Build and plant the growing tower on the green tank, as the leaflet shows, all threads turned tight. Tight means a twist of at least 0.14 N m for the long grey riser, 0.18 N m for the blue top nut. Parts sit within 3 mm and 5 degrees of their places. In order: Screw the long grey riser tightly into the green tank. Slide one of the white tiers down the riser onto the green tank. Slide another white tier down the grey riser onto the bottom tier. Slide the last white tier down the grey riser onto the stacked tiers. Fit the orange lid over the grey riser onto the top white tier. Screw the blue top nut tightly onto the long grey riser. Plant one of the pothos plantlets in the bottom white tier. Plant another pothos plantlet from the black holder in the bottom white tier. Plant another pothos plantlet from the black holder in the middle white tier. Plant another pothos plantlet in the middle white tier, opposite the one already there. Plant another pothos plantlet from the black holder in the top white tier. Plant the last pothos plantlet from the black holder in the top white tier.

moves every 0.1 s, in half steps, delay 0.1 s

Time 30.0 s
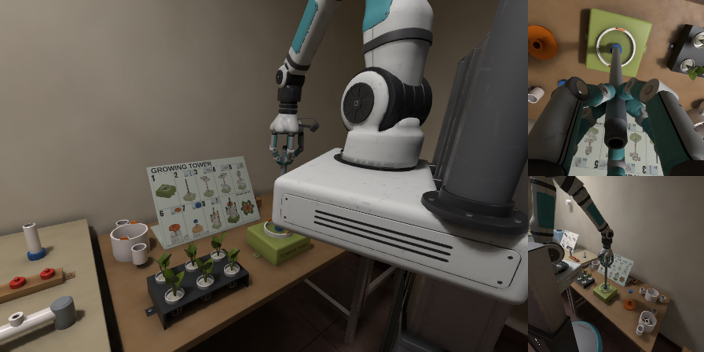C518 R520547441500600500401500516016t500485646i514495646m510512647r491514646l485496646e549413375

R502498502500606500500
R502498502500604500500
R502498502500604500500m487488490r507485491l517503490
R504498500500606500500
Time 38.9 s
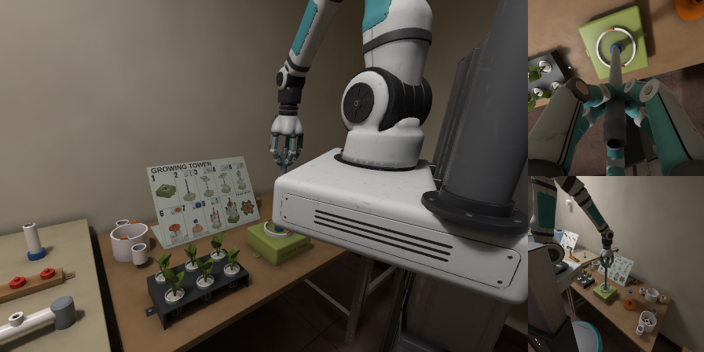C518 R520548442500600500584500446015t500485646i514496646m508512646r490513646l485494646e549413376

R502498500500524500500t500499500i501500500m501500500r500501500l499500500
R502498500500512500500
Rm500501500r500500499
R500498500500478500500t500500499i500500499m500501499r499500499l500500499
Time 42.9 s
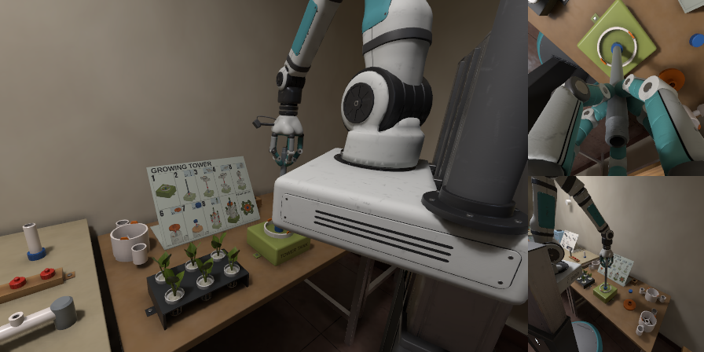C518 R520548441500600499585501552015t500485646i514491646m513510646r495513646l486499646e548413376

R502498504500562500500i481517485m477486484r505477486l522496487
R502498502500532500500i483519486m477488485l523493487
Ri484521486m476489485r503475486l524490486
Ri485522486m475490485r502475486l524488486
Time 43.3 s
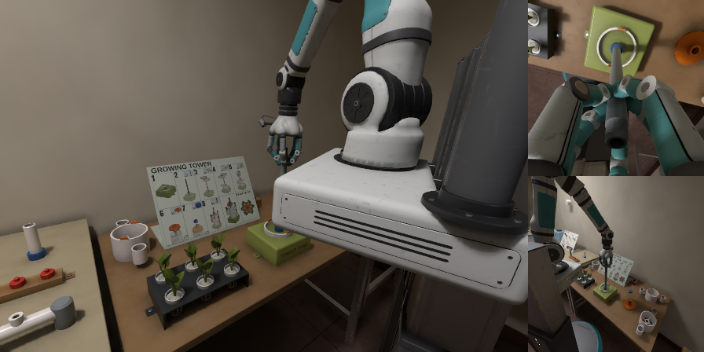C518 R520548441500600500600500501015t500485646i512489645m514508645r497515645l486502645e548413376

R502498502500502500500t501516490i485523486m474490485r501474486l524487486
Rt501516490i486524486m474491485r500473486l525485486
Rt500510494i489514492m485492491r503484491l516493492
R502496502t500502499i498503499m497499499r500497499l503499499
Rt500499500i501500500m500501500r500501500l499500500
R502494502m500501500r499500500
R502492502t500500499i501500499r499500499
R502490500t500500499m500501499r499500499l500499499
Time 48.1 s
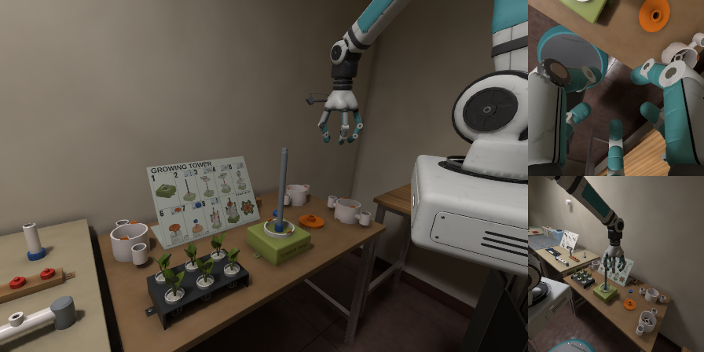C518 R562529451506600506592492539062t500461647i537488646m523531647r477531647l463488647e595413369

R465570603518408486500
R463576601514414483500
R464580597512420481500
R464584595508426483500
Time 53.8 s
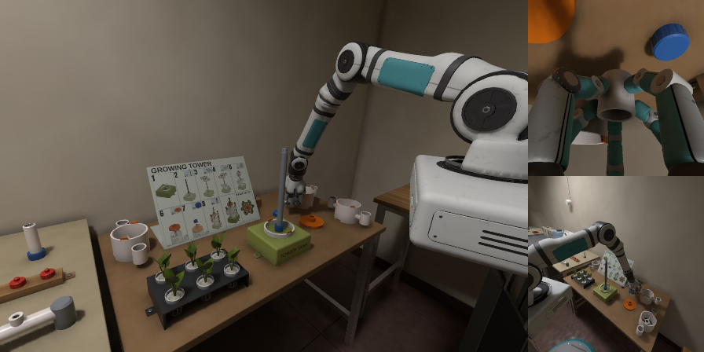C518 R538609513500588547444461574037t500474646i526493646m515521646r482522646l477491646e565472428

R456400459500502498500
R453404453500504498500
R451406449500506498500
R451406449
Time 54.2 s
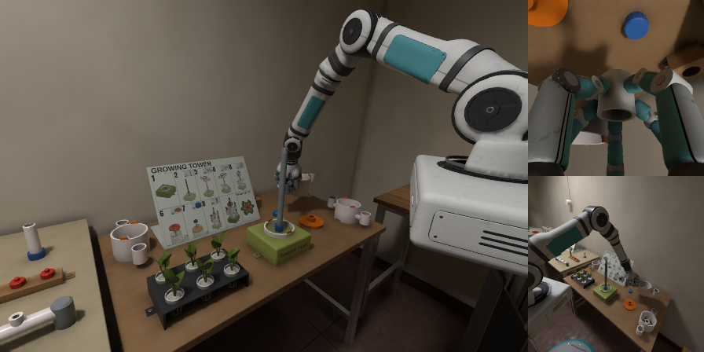C518 R531592506501589546445462574037t500474646i525492646m515521646r483522646l477492646e563456419

R451408447500504498500
R454408445500506498500i478504488r518482487l518509489
R458406443500506498500
R462406444500504498500
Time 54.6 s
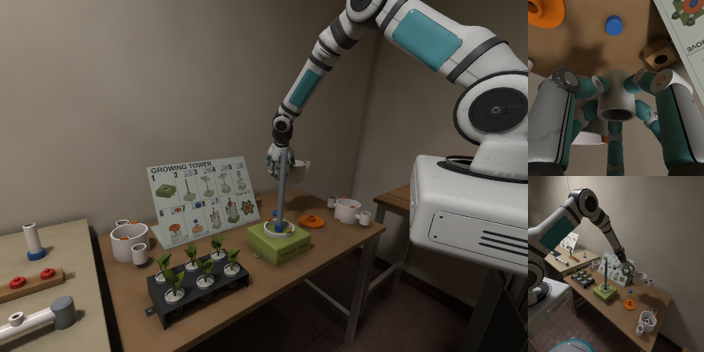C518 R520572495503589546448462577037t500474646i525492646m515521646r483522646l477492646e561443406

R464406442500504498500
R466406440500506498500
R471406437500506498500
R477408435500506498500
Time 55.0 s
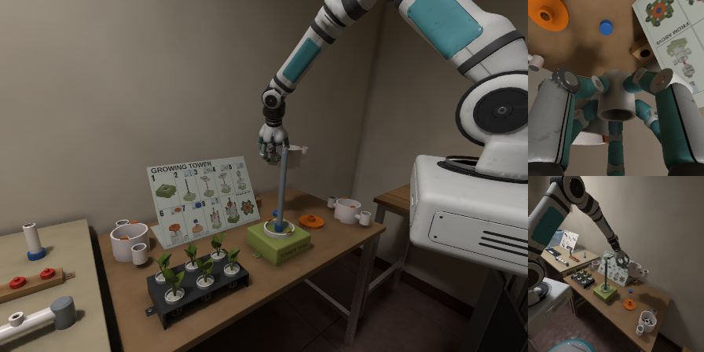C518 R512553483505589545450463579037t500474646i525492646m516521646r483522646l476492646e563432394

R481408434
R484412428500504498500
R486416422500506498500
R489422416
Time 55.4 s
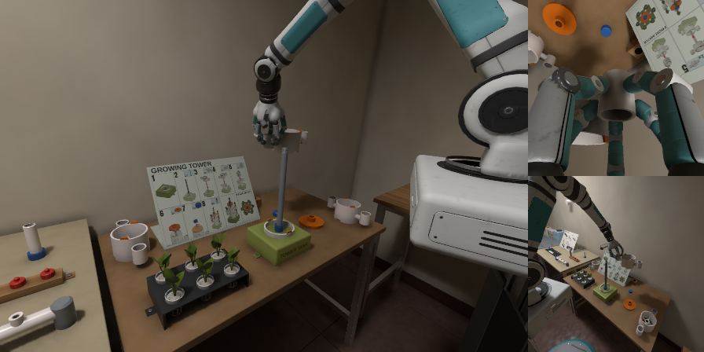C518 R507533468507589545453463580037t500474646i525492646m516521646r483522646l476492646e569423381

R492434409500504498500
R492446401500504498500
R491464396500504498500
R487480396
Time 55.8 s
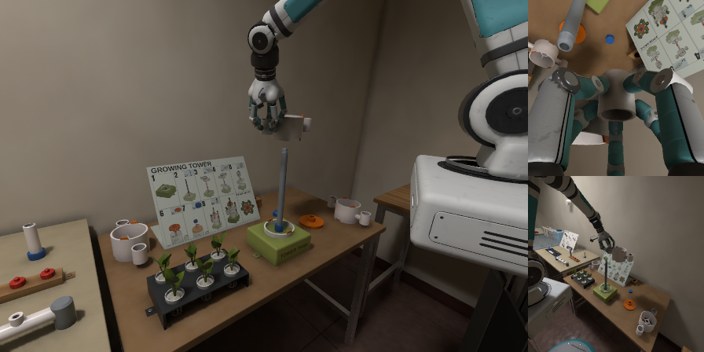C518 R504518449508589544456464582037t500474646i525492646m516521646r483522646l476492646e576417369

R485498410500502498500
R487512430
R492528461
R499538486
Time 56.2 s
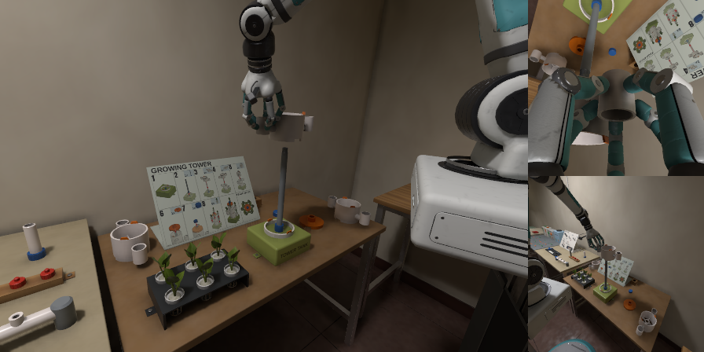C518 R500516427509589544457464583037t500474646i525492646m516521646r483522646l476492646e579415363

R502542500i478504489m485482488
R504536502
R504520500
hold
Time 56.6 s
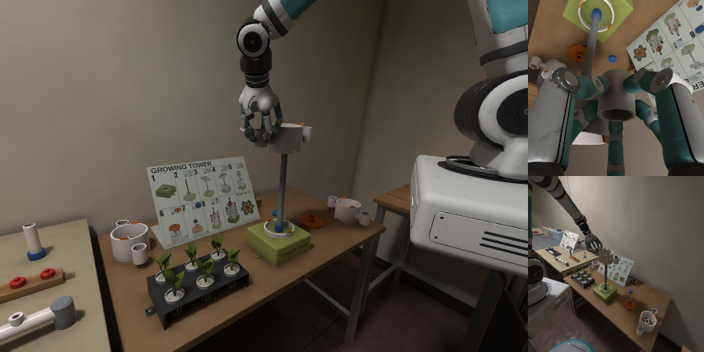C518 R500525425510589544457464583037t500474646i525492646m516521646r483522646l476492646e575417364

hold
hold
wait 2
R504498502502500498500r518483488l518508490
R506498505
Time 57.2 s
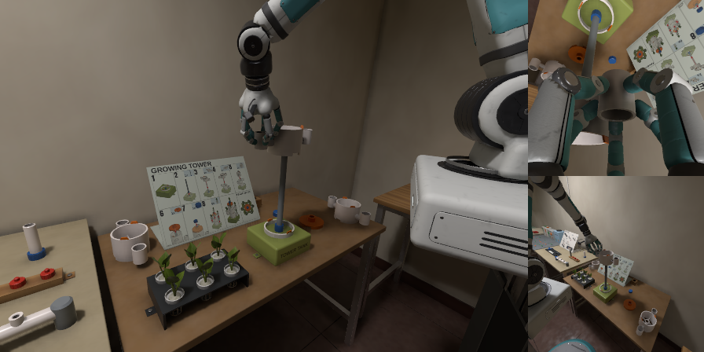C518 R500526425510589544457464583037t500474646i525492646m516521646r483522646l476492646e575417364

hold
hold
hold
R504504500498500498500
R506512501496502498500
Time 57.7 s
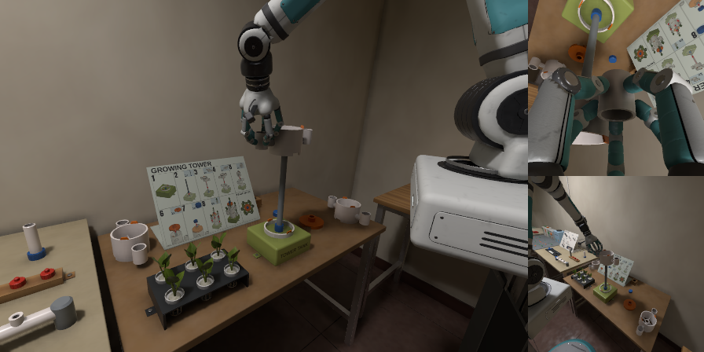C518 R500526425510589544457464583038t500474646i525492646m516521646r483523646l476492646e574417364

R504520502i477503489r518482487
R504528500
R504544500500500498500
R504560500
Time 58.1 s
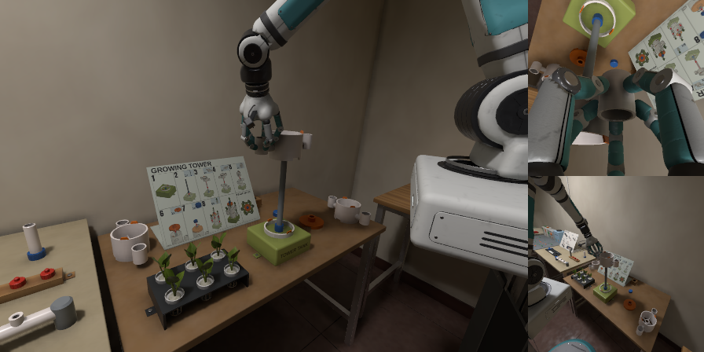C518 R500530425511590542458466584037t500474646i525492646m516521646r483523646l476492646e572418366

R502578500
R502590498
R502596500
R504598500
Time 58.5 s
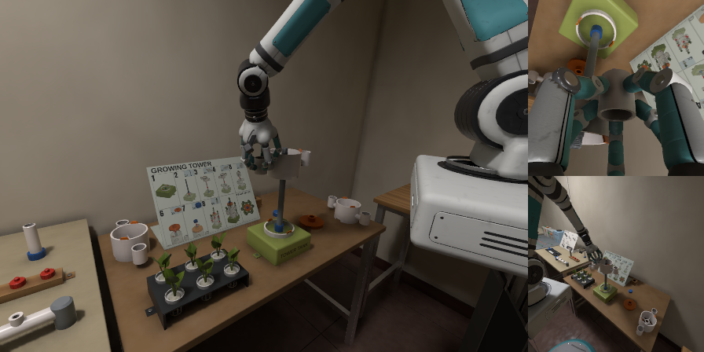C518 R500548425511590541457467584037t500474646i525491646m516521646r484523646l476492646e563423370

R504598500
R504596498
R504596498
R504594500
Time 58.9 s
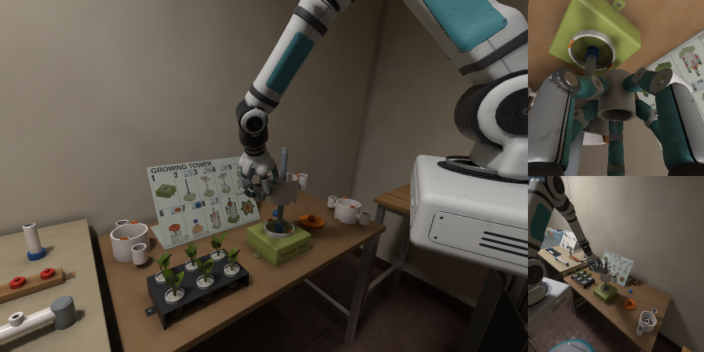C518 R500570425511590542457467584037t500474646i525491646m516521646r484523646l476492646e550432375

R502582500
R504566500
R502544500
R504528500
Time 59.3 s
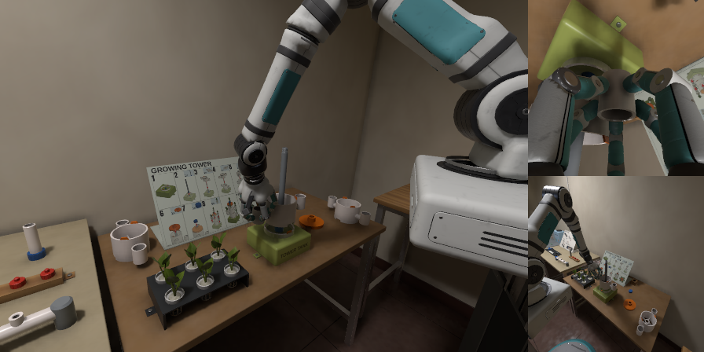C518 R500589425511590542457467584037t500474646i525491646m516521646r484523646l476492646e540443380

R502516500
R502508500t500517491i478504488m484483487l518507490
R502502500
hold
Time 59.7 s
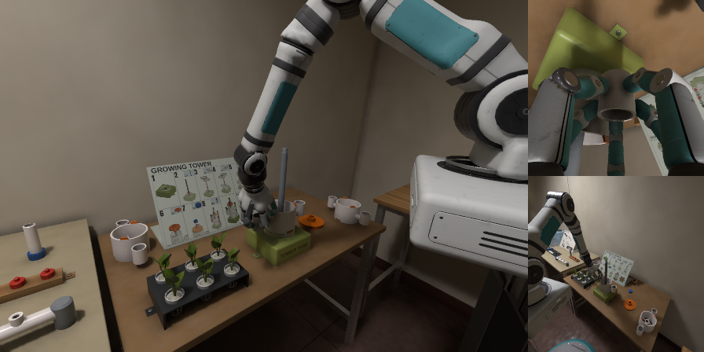C518 R501594425511590542457467584037t500474646i525491646m516521646r484523646l476492646e537447381

hold
R504496500500500500500t500513494i483503492m488487492r514486491l514505493
Rt500504498i494501498m496495498r505495498l505502498
R502494500t500499500i501500500m500500501r500501500l499500500
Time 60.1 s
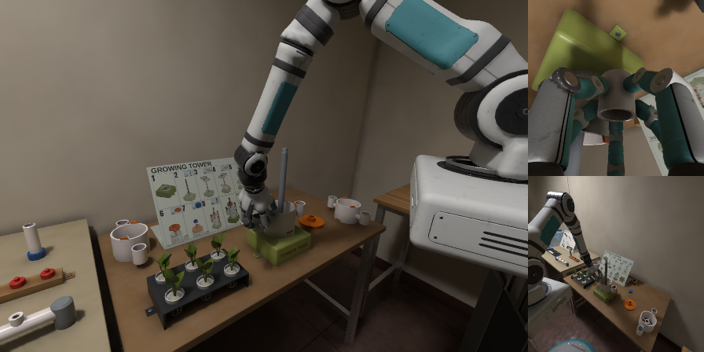C518 R501594425511590541458467584038t500474646i526491646m516521646r483523646l476492646e537447381

R502494500m500501500
R502488500r500501500
R504480500500500500500t500499500i500500499m500501499l499500500
R504462500t500497499i502499499m501502499r499502499l498499499
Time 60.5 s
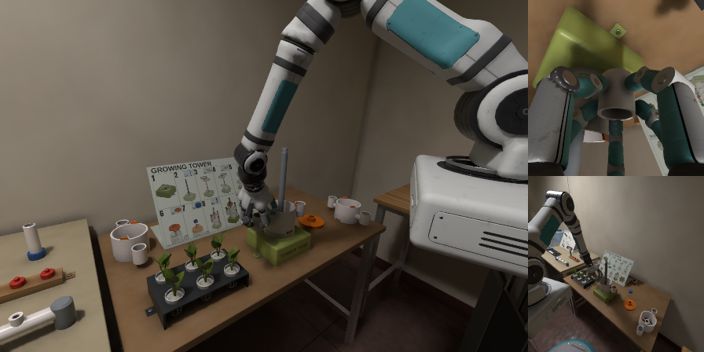C518 R500592425511590542457466584042t500472646i528491646m517523647r482525647l474492646e538446380

R504448498t500499500i501499500m500501500r500500499
R509450491t500496500i504498500m502503500r498503499l496499500
R522458482498506502500t500493501i507498501m504506501r496505500l492498501
R546454465491526509500t500492500i508498501m505507500r496506500l491497501
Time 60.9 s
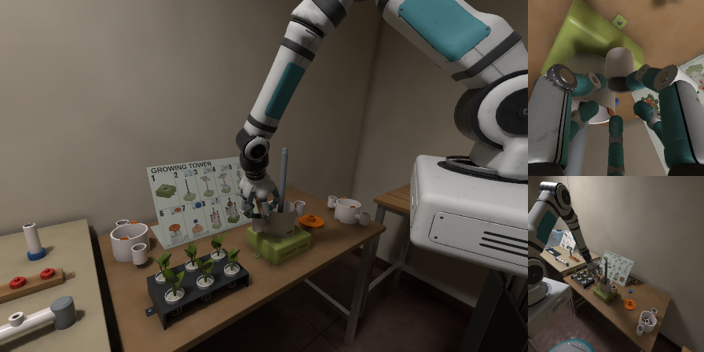C518 R502583424511590541458467584047t500469646i530490646m518525646r481526646l472491646e543440378

R567444453486550519500t500494500i505499500
R581440458481576526500i503499500
R585442473479594532500
R585444493480602536500l499500500
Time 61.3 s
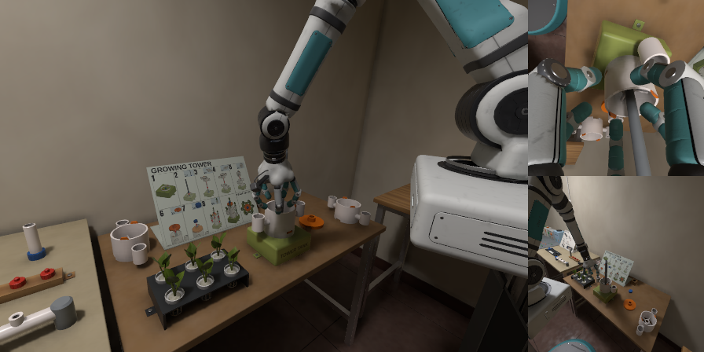C518 R516571415511596526503473596061t500461646i537488646m522531646r478531646l464488647e557427374

R588448509482604534500
R588454527484604533500
R584462541487604531500
R583472555487606529500
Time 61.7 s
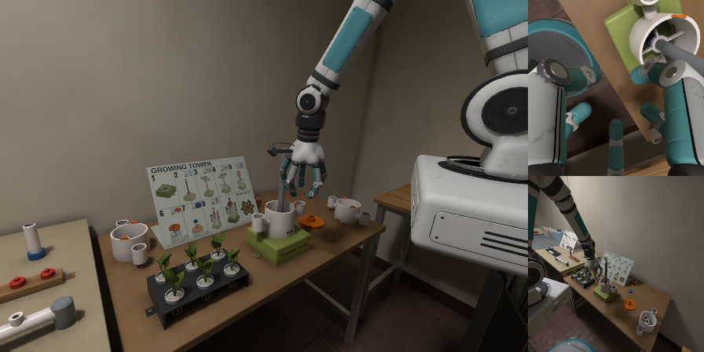C518 R534561418498599510574495567061t500461646i537488646m522531646r477531646l463488647e578417372

R580480565489606527500
R579488575489606525500
R578496579489604525500
R579504587487604525500
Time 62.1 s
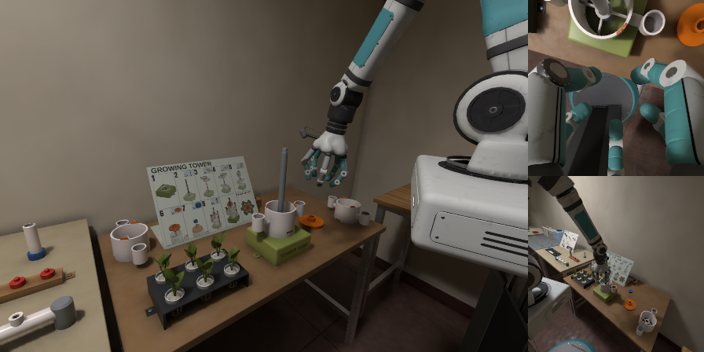C518 R549557430485599508599515502061t500461646i537488646m522531646r477531646l463488647e590415373

R581514591486604523500
R581524593486604523500
R581532591485604525500
R585538589485604527500
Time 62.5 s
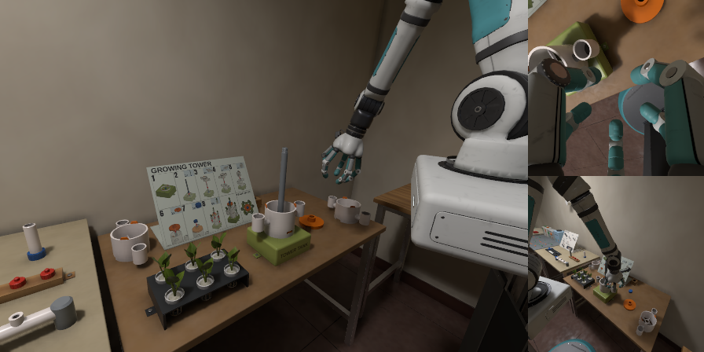C518 R568561452474595514559528424061t500461646i537488646m522531646r477531646l463488647e595417383

R585544587485604529500
R586552580483604528500
R587558572483602530500
R586562563483602530500
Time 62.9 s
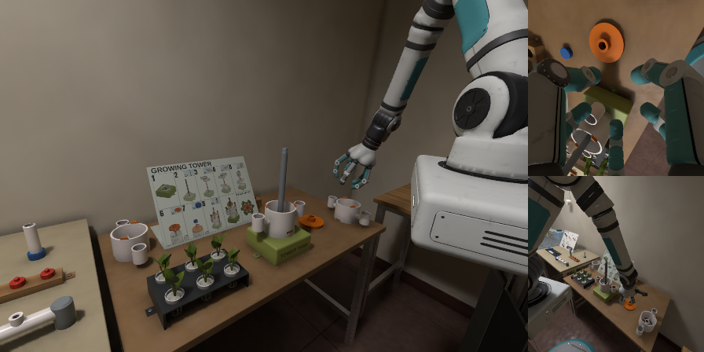C518 R586571471468592525481520404061t500461646i537488646m522531646r477531646l463488647e603425400

R585566555483602530500
R582570543485602531500
R581572533485598529500
R576570522488576521500
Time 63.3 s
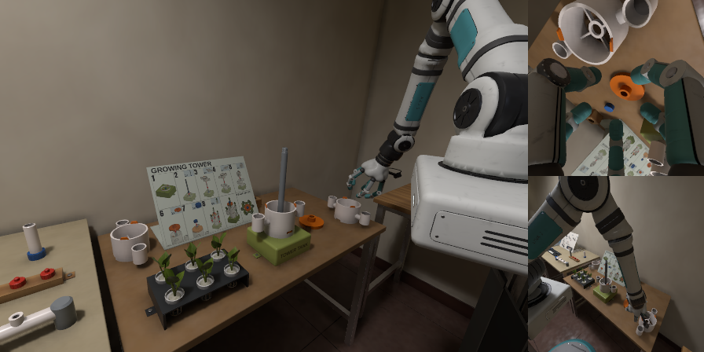C518 R603584481470588536423499436061t500461646i537488646m522531646r477531646l463488647e614437414

R567564513493552513500
R542550504495528506500
R516532500498510502500
R502514498
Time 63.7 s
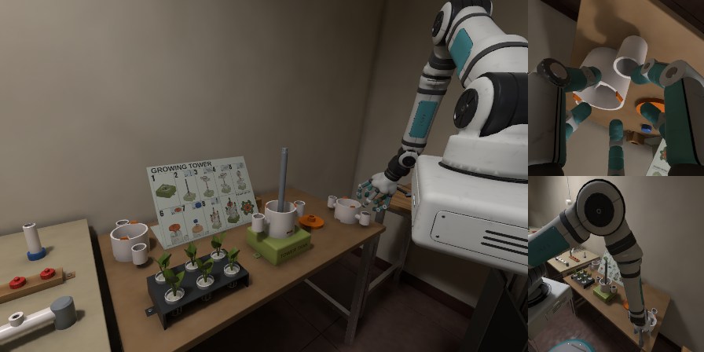C518 R617598485476588541404485475061t500461646i537488646m522531646r477531646l463488647e622448422

hold
hold
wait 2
R496500498
R494500495
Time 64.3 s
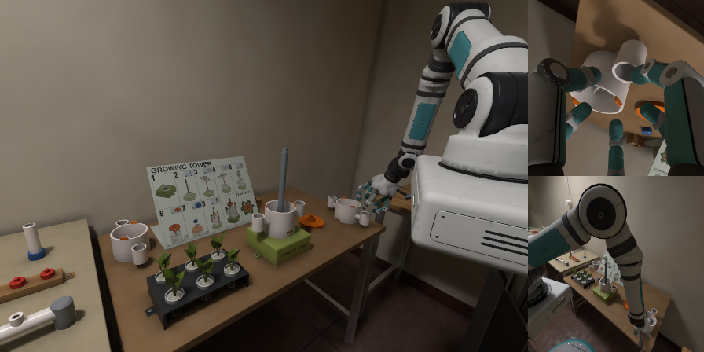C518 R618600485476588541404485475061t500461646i537488646m522531646r477531646l463488647e622450423

R496498496
hold
hold
R500512500
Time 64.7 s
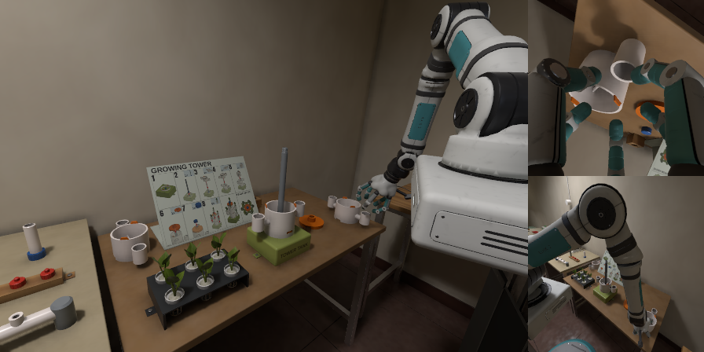C518 R617600485476588541404485475061t500461646i537488646m522531646r477531646l463488647e622450423

R500526500
R500544498
R500554498t500501500i499500500m500499500r501499500l502500500
R500550498t500505500i496501500m498497500r503496500l505502500
